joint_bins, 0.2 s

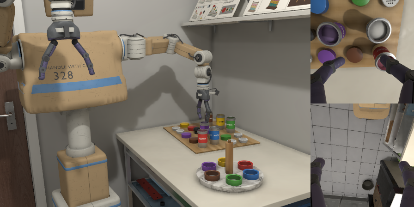R joints 141 -2 -120 70 -84 57 61, 393 -113 469, 0 0 -100, 0 100 0, 126, tips 0 -74 146, 0 74 147. L joints 85 122 -106 102 -69 -2 -121, 56 633 141, 0 0 -100, 98 -19 0, 61, tips 0 39 146, 0 -38 147. Torso joints 621. Base. Camera 1365 -340 568, -86 46 -21, 48 88 -4

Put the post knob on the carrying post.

128 128 128 128 128 128 128 255 128 128 128 128 128 128 125 144 123 109 136 138 129 125 128 128 128 128 128 128 128 128 128 128
